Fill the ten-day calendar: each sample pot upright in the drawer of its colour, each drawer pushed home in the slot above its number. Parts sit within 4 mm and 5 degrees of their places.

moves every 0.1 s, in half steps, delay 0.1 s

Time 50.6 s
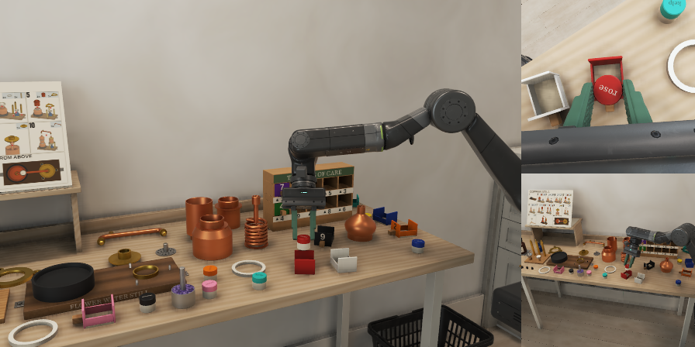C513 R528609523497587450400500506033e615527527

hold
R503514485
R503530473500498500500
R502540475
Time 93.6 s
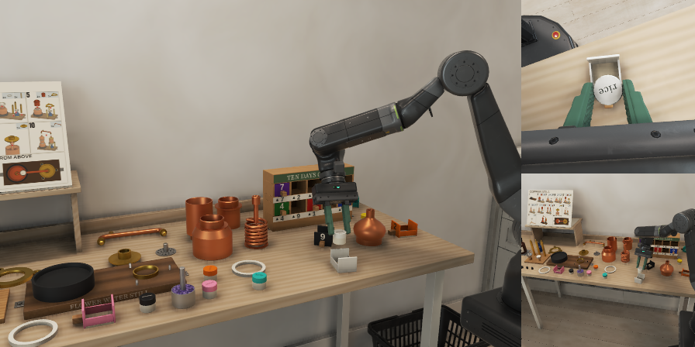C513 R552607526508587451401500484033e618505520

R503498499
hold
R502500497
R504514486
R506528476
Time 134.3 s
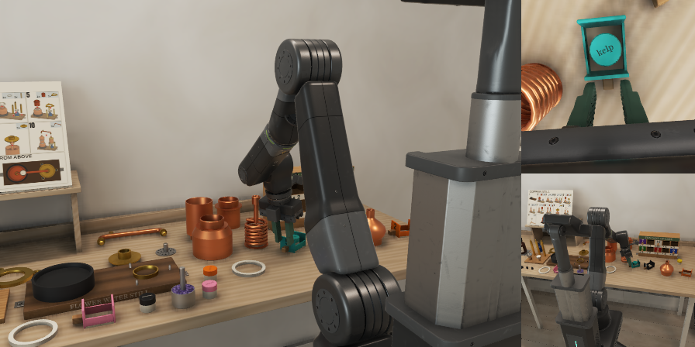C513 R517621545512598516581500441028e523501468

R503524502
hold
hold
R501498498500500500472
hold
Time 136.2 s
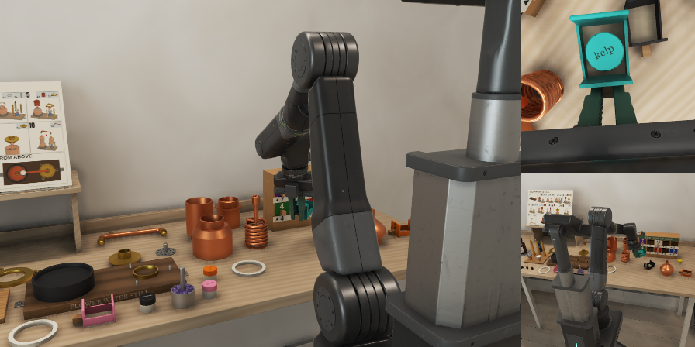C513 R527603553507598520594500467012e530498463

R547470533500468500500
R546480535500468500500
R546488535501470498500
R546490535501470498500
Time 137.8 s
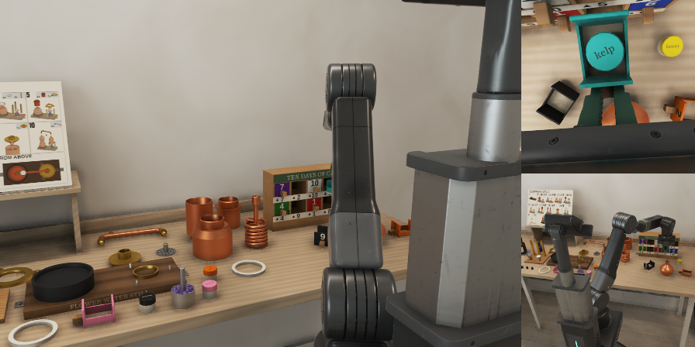C513 R566598587492598518591500540012e547512490

R499496497502500501500
R499498497
hold
hold
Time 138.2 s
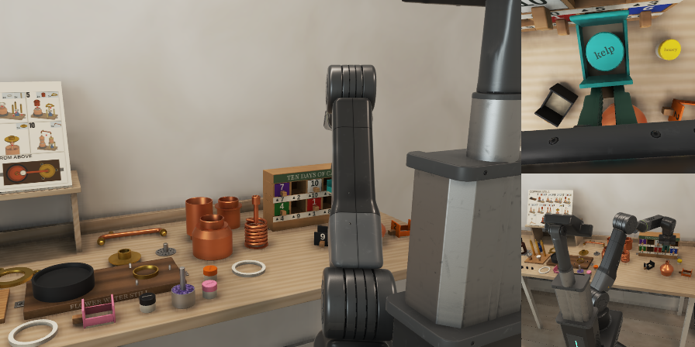C513 R566598587491598519591500541012e547513490

hold
hold
R498496496
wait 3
R496500507
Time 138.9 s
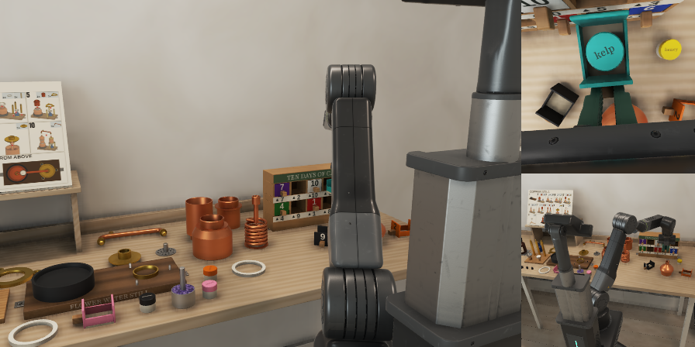C513 R565597587492598519591500541012e547512490

R492500516
R490500522
R490498522
R489496521
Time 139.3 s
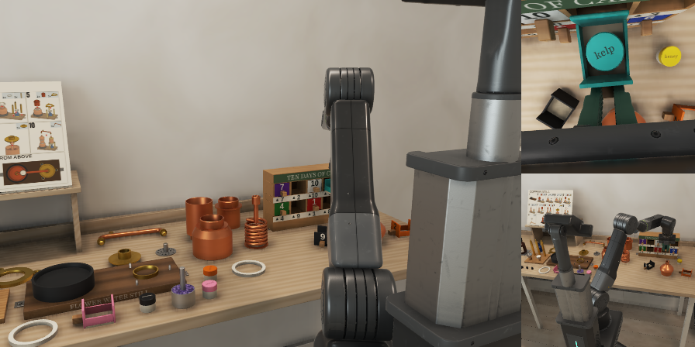C513 R564598591492598519591500541012e547514493

R487498523
R486500525
R486498525
R485498526
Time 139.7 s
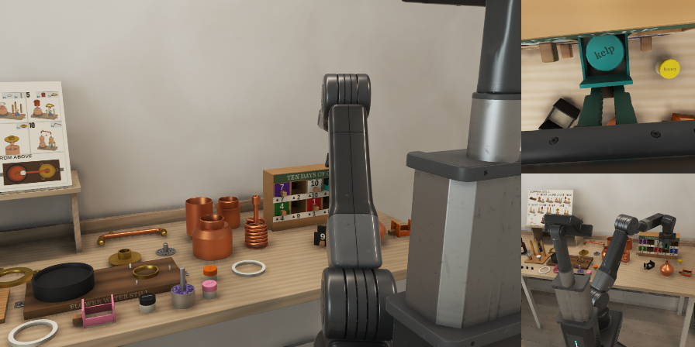C513 R562598595492598519591500541012e546518497

R485498531
R485498531
R485498526
R489500521
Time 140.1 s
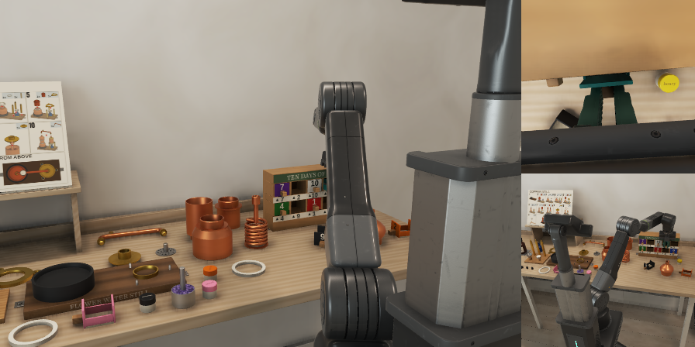C513 R559597602492598519591500541012e545522502

R490500515500500500512
R493498510
hold
hold
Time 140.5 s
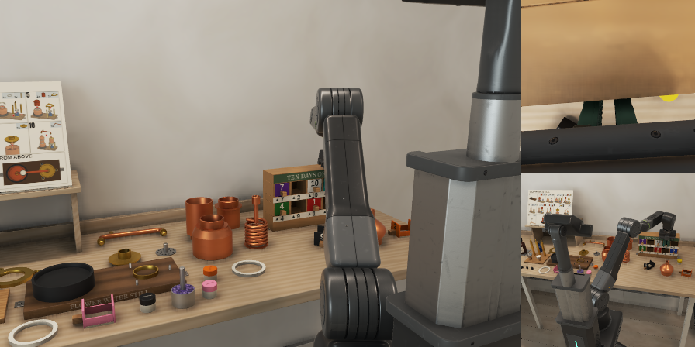C513 R558598605492598518591500541012e544525504

hold
hold
hold
hold
R509492465502504501503
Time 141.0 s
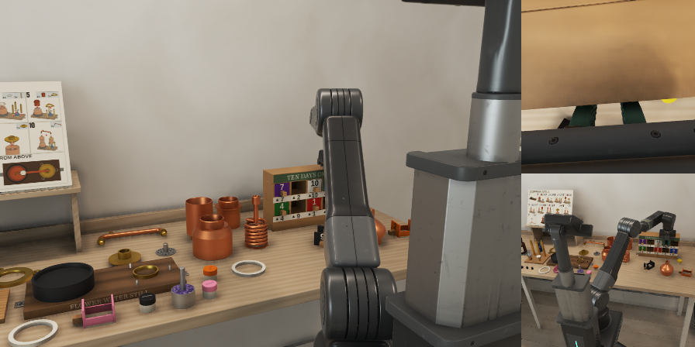C513 R558598606492598518591500541024e544525505

R513488429502510501507
R496490404503520499500
R469502394501528498504
R453510390500534500500
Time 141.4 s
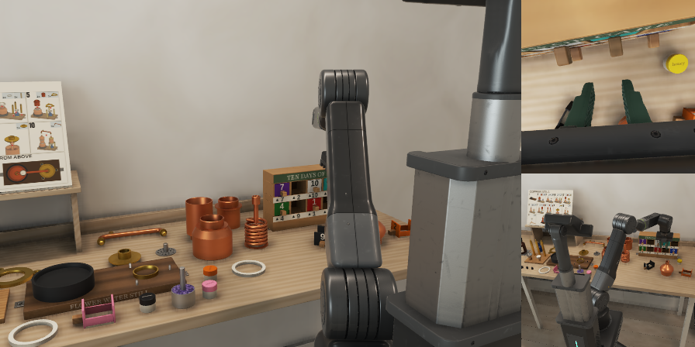C513 R558597591493598521595500531036e544515494

R448512389500538500504
R440514394500542500500
R434514397500546500505
R428514402500548500500
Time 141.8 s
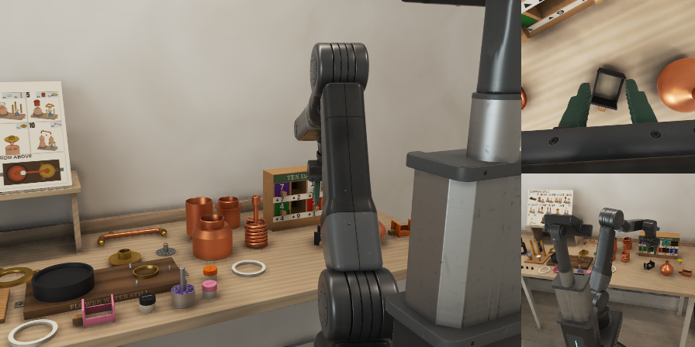C513 R546600568500597522600500502045e538502474

R425512406502550501504
R422512408502552501500
R421514410500552500504
R417514412500554500500
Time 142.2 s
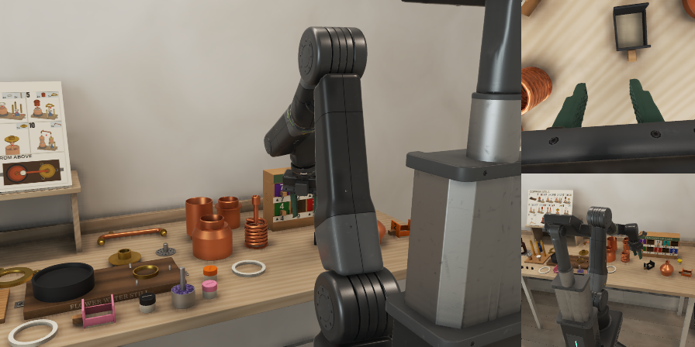C513 R527603546509597522592500461053e531496456

R414514415502554501500
R412514419502552501500
R410516422500552500500
R406514424500550500500
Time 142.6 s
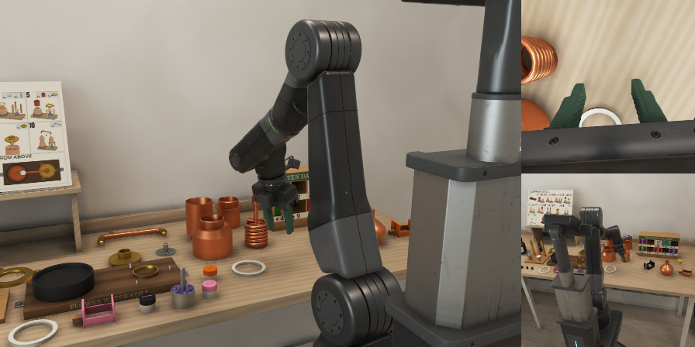C513 R511606530517597519574500433053e528495450

R404514428500548500500
R400514430500546500500
R397516435500542500500
R397514442499538502500
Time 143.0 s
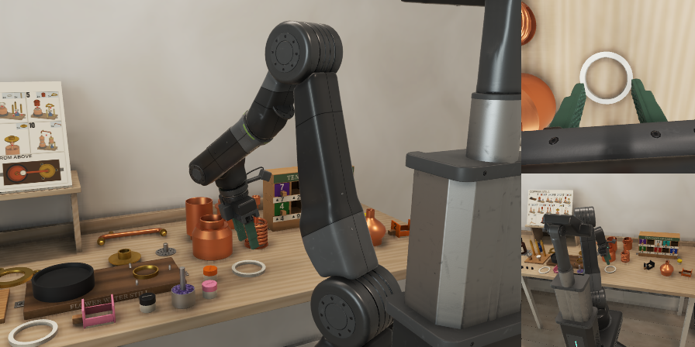C513 R491609515523596513547501412053e520495448

R401514447499532502500
R418510458499524502500
R439508469499516502500
R469504485499508502500
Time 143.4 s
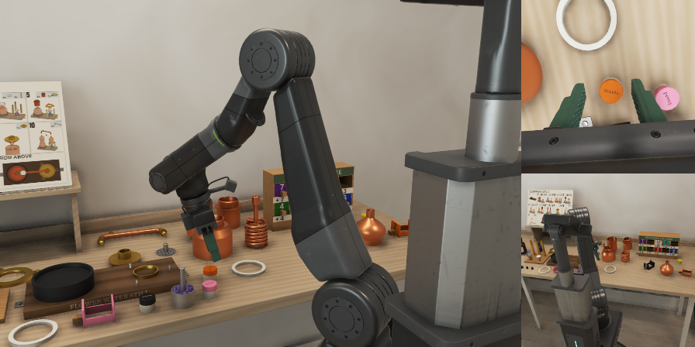C513 R472612505525596508528501404053e509498448

R491500496
R500498500
hold
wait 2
R503500502
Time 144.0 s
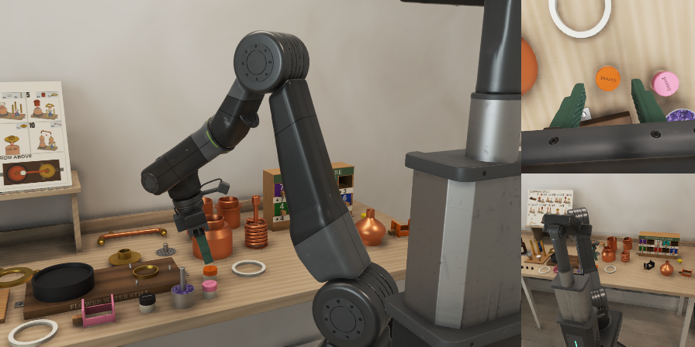C513 R469612503525597507526501403053e506499448

hold
hold
R503498499
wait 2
R507524500498500499497
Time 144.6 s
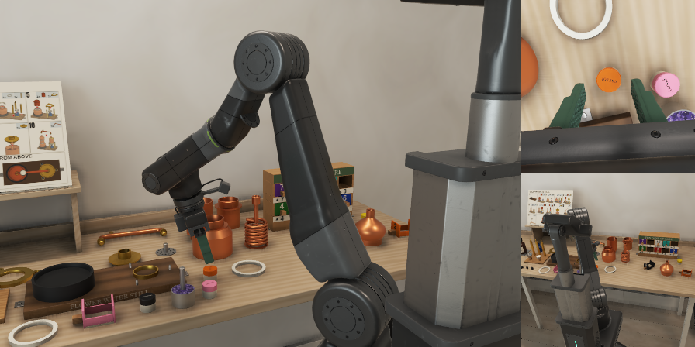C513 R469612504525597507526501403053e506499448

R510546499498500499495
R509548501
R507534500
R504518501
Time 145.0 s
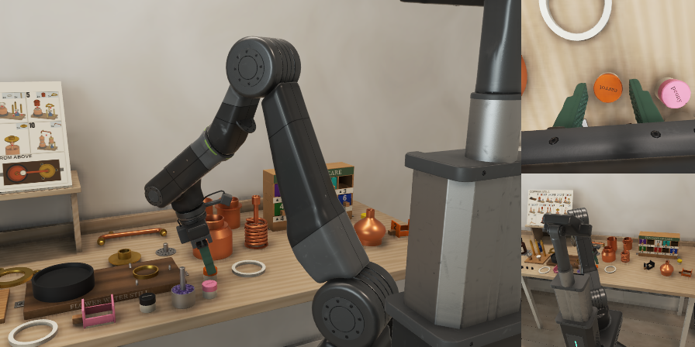C513 R471620504526596506526499403048e503501451

hold
hold
R501498498500500500480
hold
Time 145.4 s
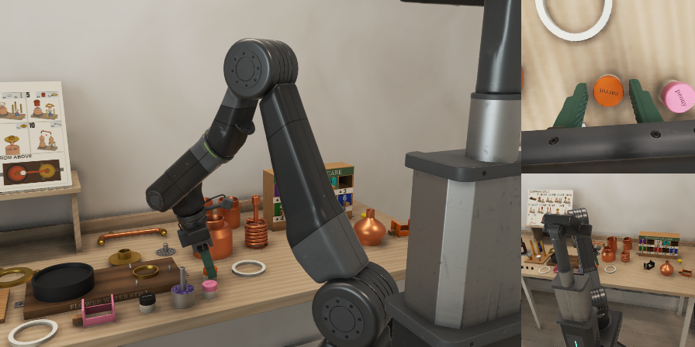C513 R471622504525596506526500403037e502502452

hold
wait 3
R514466507
R531432515
R553414528
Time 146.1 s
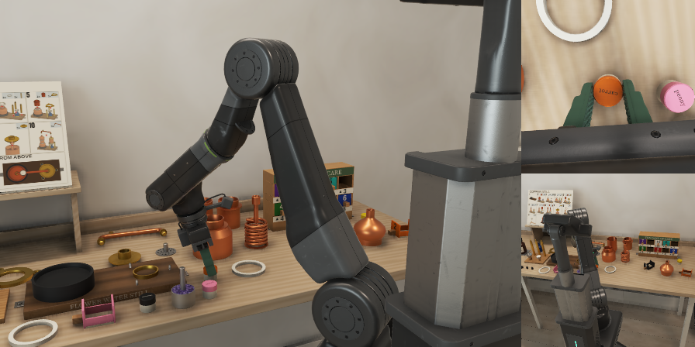C513 R471620505526596506526499403033e503501451

R573414538500502500500
R585414546
R589418546
R594426550
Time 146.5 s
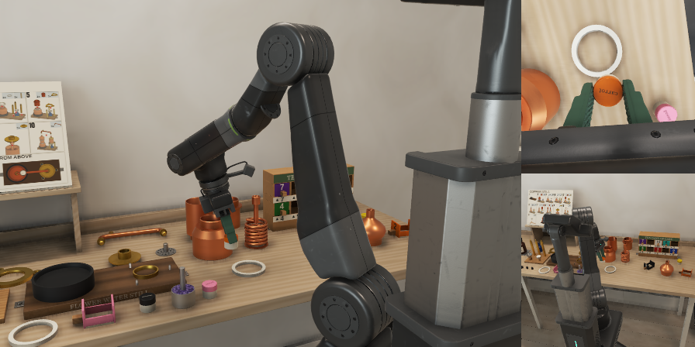C513 R485601512525597506525500403033e518496447

R599438553
R604450556
R606460560
R611470561501502498500
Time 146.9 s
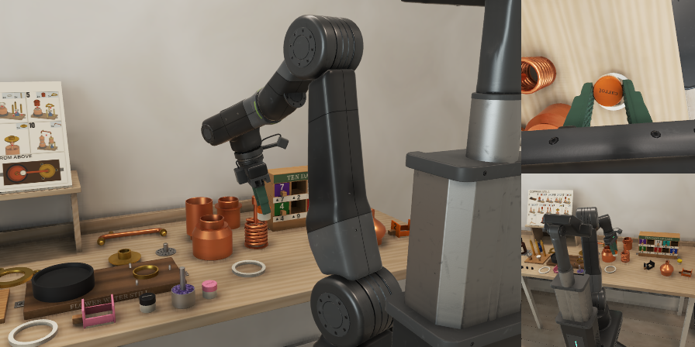C513 R506588524525597506525499403033e528493445

R611476561
R611484563
R611488563
R613494562
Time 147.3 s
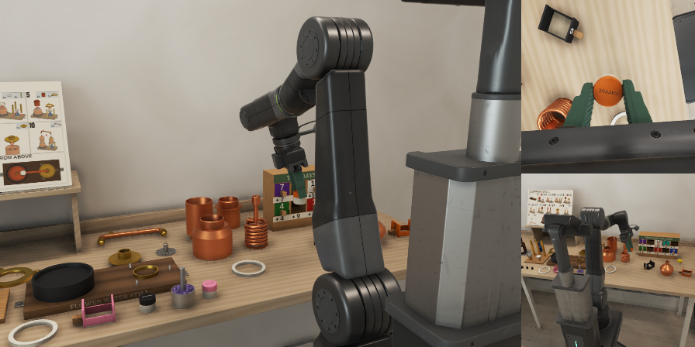C513 R529582537525597506524499403033e532494449

R613498562
R613500565
R613504565501502498500
R613510562
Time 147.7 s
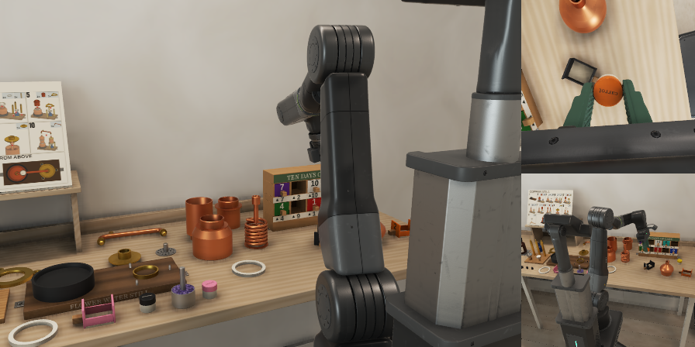C513 R553581550525597506524499403033e537496459

R613516562
R610524562
R608532561
R603546558
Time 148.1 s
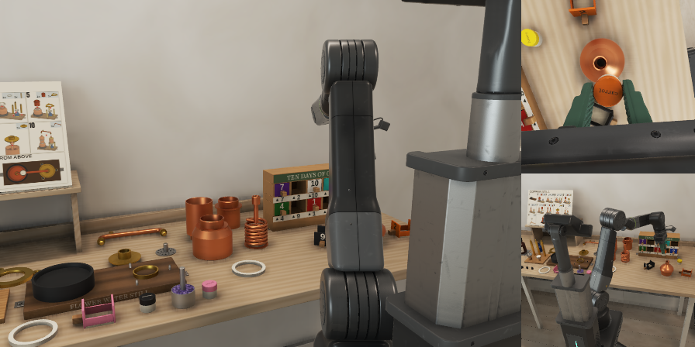C513 R577584563525597505523499403033e544502474

R598558555
R588572548
R575580542
R554576531
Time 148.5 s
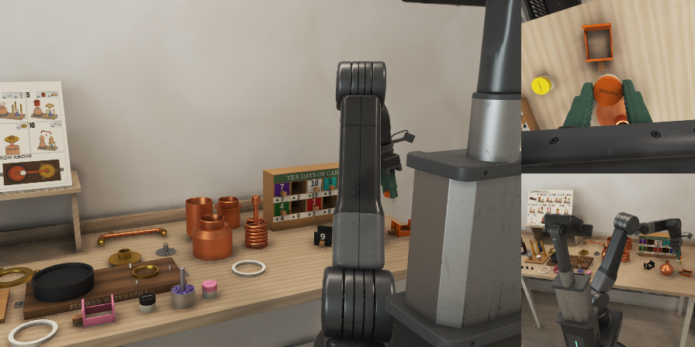C513 R598596575525597505523499403033e553512489

R533560519
R513532509
R502510501
hold
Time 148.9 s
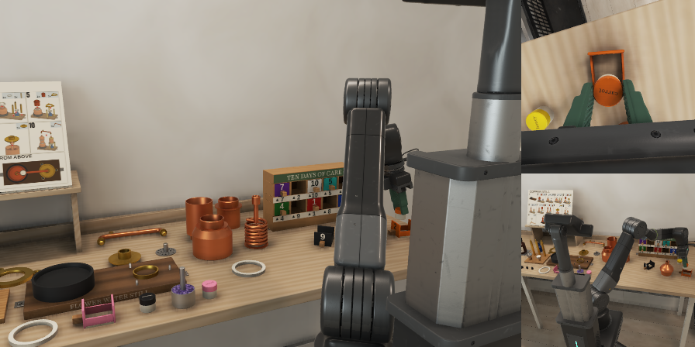C513 R607609580526597506523500403033e558520497

hold
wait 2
R498498496
hold
hold
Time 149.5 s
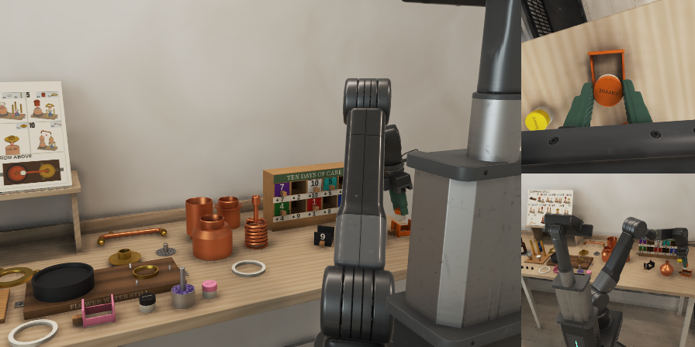C513 R607609580526597506523500403033e558519497

R497498498
hold
hold
R513512502
R523530505503502499500
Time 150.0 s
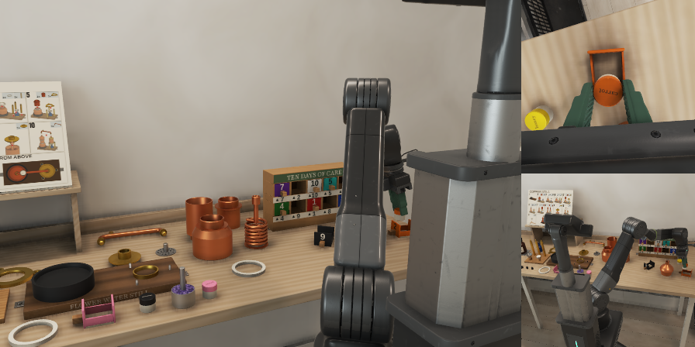C513 R606609580526596506523500403033e558519497

R521542504
R509540501
R503534499500500500500
R501524498500500500510
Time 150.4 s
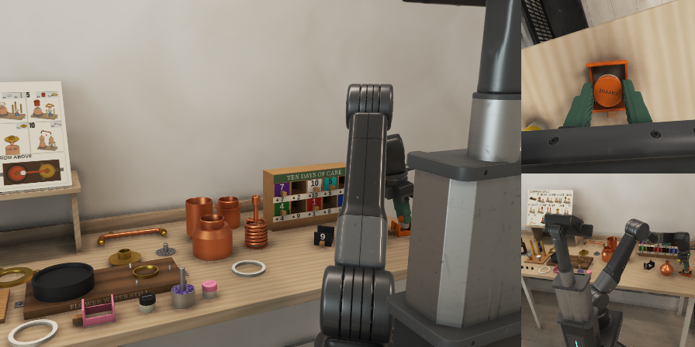C513 R610617581526596506522501403033e560523501

R499510497
R499502497
hold
hold
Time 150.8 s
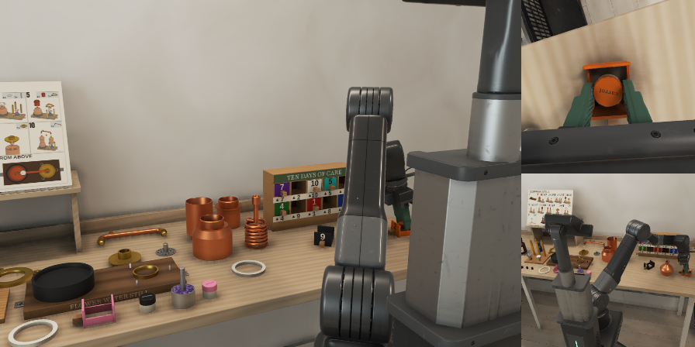C513 R610621581526596506522500403041e560524502

hold
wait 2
R487472494498500503500
R472452491497500508492
R453460488498500518500
